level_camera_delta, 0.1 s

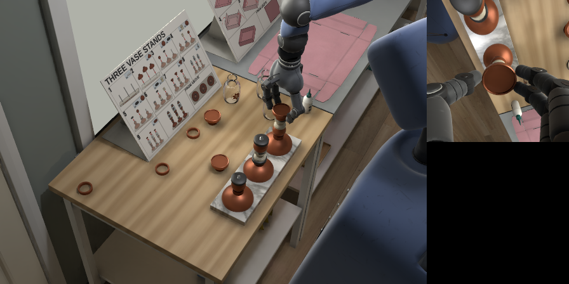R 211 1217 1230, -1 100 0, -56 -1 83, 53, tips 0 -38 177, 15 37 178, -15 37 178. Base. Camera 1399, 0 74 67, 100 -1 0

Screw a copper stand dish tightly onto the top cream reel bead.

R501500501500461500504t500498500i500502500m500501500
